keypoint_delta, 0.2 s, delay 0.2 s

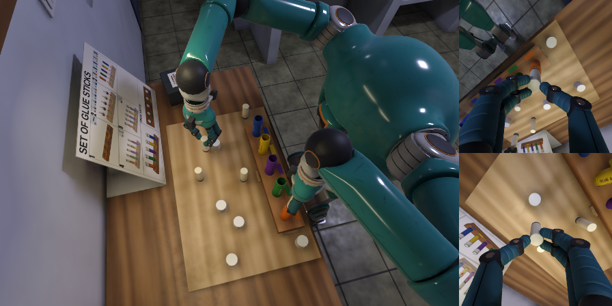R -86 631 406, 0 100 -1, 90 0 -44, 13, tips 0 -16 145, 12 15 146, -12 14 147. L 152 591 205, -1 100 0, -46 0 -89, 12, tips 0 15 145, 12 -16 146, -12 -13 146. Base. Camera 780, -1 87 49, 100 1 0

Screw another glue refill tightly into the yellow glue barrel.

R606460509512500481492500522t500513494i500489496m500488496 L500500500506499511494499489t500487494i500512495m500508497
